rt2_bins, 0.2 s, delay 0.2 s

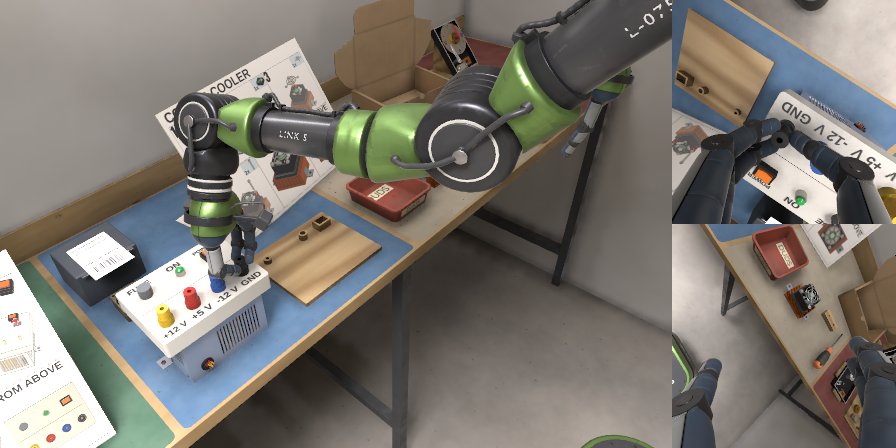R 491 -79 217, 57 14 -81, 80 -30 51, 126, tips 0 -75 146, 12 74 147, -12 74 147. L 585 532 142, 13 -18 -97, -57 79 -22, 8, tips 0 14 144, 12 -12 147, -12 -11 146. Base. Camera -30 727 703, 66 -41 -63, -57 -82 -7

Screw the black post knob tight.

0 128 128 128 128 128 128 0 128 128 128 128 128 128 128 128 128 127 127 128 128 127 196 223 128 129 128 128 128 128 128 128 128 128 128 128
